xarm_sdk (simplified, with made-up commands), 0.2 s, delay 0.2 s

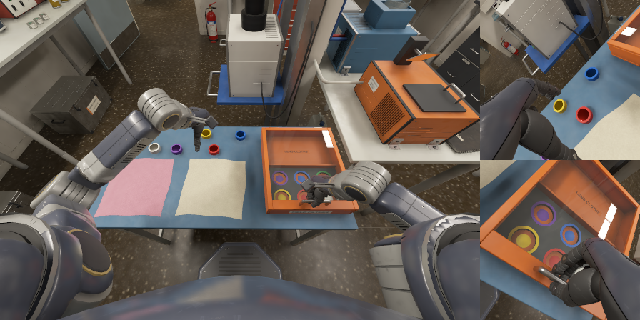R 291 -242 101, -34 0 -94, 94 0 -34, 0, tips 15 38 124, 24 52 126, 6 52 125, -10 40 66, -21 39 60. L 497 125 194, 0 0 -100, -96 27 0, 96, tips 15 12 123, 23 -106 124, 6 -106 125, -10 -40 66, -22 -39 60. Base. Head 0 58. Camera 102 -1 664, 53 0 -85, 0 -100 0
right.set_servo_cartesian([290.7, -242.0, 100.6, -160.1, 0.0, 89.8])
right.set_gripper_position(0)
right.move_thumb(15.4, 38.2, 124.4)
right.move_index(24.5, 52.1, 125.7)
right.move_middle(6.0, 52.3, 124.7)
right.move_ring(-10.0, 40.1, 66.2)
right.move_little(-21.4, 39.1, 59.7)
left.set_servo_cartesian([497.2, 125.1, 194.1, 180.0, 0.0, -105.4])
left.set_gripper_position(850)
left.move_thumb(15.1, 12.3, 123.0)
left.move_index(23.2, -105.6, 124.3)
left.move_middle(5.9, -106.2, 125.3)
left.move_ring(-10.0, -40.0, 65.9)
left.move_little(-21.8, -39.1, 59.8)
base.move(0.0, 0.0, 0.0)
head.move(0.0, 57.9)

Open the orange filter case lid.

right.set_servo_cartesian([291.4, -242.0, 106.1, -160.2, 0.0, 89.8])
right.move_thumb(18.2, 67.0, 111.1)
right.move_index(20.3, 36.8, 118.6)
right.move_middle(5.0, 42.5, 118.6)
right.move_ring(-9.9, 40.0, 60.8)
right.move_little(-20.4, 39.6, 55.9)
left.set_servo_cartesian([497.1, 125.0, 194.1, 180.0, 0.0, -105.4])
left.move_thumb(15.1, 12.0, 123.1)
left.move_index(22.6, -105.7, 124.2)
left.move_middle(5.5, -106.2, 125.3)
left.move_ring(-10.0, -40.0, 65.8)
left.move_little(-21.5, -39.2, 59.7)
base.move(-0.2, 0.2, 0.0)
